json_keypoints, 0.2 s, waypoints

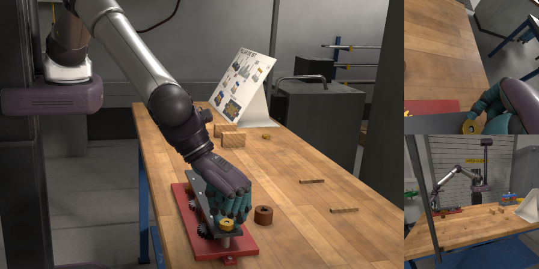R 386 -627 67, 1 1 -100, 81 -59 0, 10, tips 13 29 124, 16 63 125, 7 45 63, -10 43 55, -22 42 51. Base. Camera 181 -1253 447, 22 92 -31, 97 -22 4
{"arm": {"points": [385.4, -628.2, 187.0, 374.0, -618.3, 67.0, 398.4, -635.9, 67.0], "thumb": [13.1, 29.2, 123.9], "index": [15.8, 63.4, 124.7], "middle": [6.6, 45.2, 62.9], "ring": [-10.0, 43.4, 55.5], "little": [-22.0, 41.5, 50.6]}, "base": [0.0, 0.0, 0.000]}

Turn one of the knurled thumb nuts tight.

{"arm": {"points": [385.2, -628.9, 186.9, 377.5, -622.2, 66.9, 393.8, -633.8, 66.9], "thumb": [21.1, 55.2, 114.0], "index": [18.7, 41.4, 115.7], "middle": [6.7, 44.4, 62.7], "ring": [-10.1, 43.7, 55.4], "little": [-21.4, 41.6, 51.5]}, "base": [0.1, -0.1, 0.001]}
